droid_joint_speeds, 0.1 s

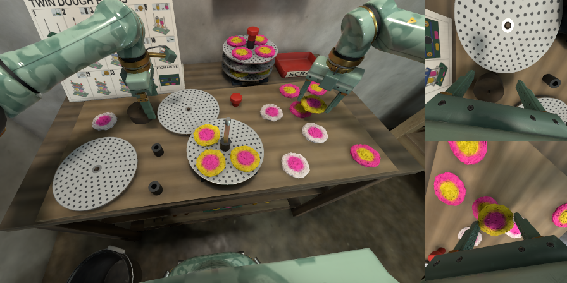R joints 108 61 -95 95 -123 106 45, 548 -365 73, 0 0 -100, -70 -72 0, 76. L joints 97 23 -78 77 121 -119 4, 608 129 70, 0 0 -100, -100 -1 0, 92. Torso joints 191. Base. Head -7 56. Camera 206 -9 430, 55 -7 -83, -12 -99 0

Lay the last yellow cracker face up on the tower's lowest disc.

[-0.02, -0.31, 0.16, 0.56, -0.05, 0.13, 0.81, 0.33, 0.00, 0.00, 0.00, 0.00, 0.00, 0.00, 0.01, 0.17, 0.001, 0.000, 0.000, 0.00, 0.00, 0.00]
